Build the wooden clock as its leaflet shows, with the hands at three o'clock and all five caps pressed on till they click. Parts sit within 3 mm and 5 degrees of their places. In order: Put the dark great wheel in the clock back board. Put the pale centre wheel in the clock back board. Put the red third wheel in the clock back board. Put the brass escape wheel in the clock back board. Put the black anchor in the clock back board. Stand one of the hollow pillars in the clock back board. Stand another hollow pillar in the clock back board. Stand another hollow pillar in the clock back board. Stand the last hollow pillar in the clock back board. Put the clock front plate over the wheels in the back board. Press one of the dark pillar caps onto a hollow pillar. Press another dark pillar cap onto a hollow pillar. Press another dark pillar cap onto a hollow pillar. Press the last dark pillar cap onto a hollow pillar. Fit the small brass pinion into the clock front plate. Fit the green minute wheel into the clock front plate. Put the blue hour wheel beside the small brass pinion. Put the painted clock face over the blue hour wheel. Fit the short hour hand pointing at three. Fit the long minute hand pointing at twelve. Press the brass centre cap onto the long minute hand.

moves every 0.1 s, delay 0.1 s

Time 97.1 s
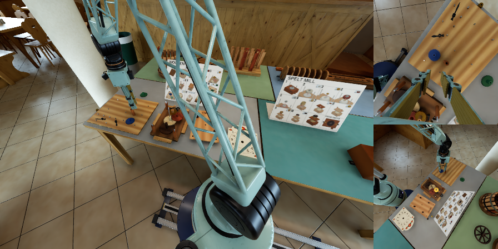C551 R417635406502600499477501597036e475471342 E470550

R476510516
R484508511
R491506506
hold
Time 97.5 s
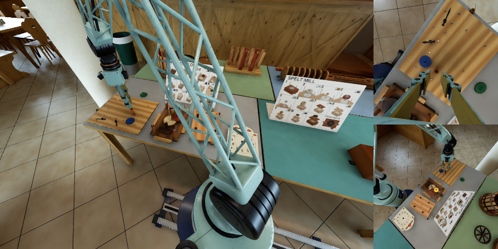C551 R405639413501600499477501597036e467478348 E470550

hold
hold
hold
R500507500
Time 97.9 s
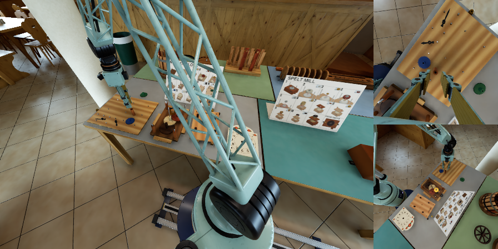C551 R405639414500600500477500597036e467479348 E470550

R501514500
R501522500
R501525500
R500526500
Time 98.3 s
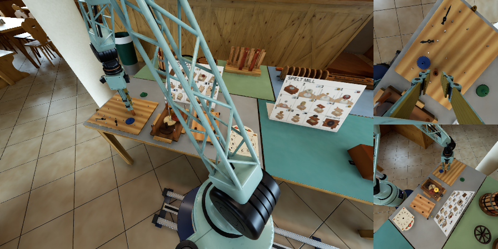C551 R405645414500600500477500597036e465481350 E470550

R500523500
R500516499
R500511500
R500504500
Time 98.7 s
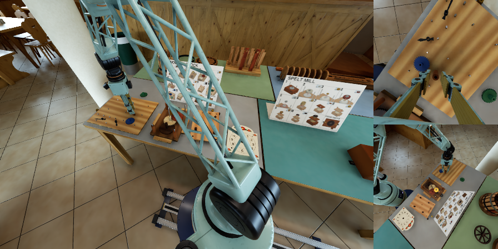C551 R405654413500600500477500597036e462485353 E470550

R500501500
hold
hold
R500500500500499500474
hold
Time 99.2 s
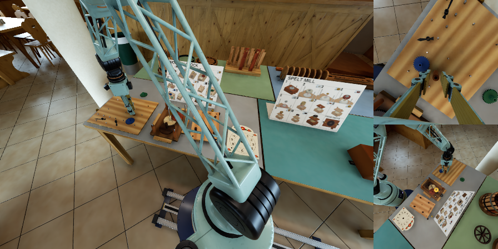C551 R405655414500600500477500597036e462486353 E470550

R500500500500500500500
hold
hold
hold
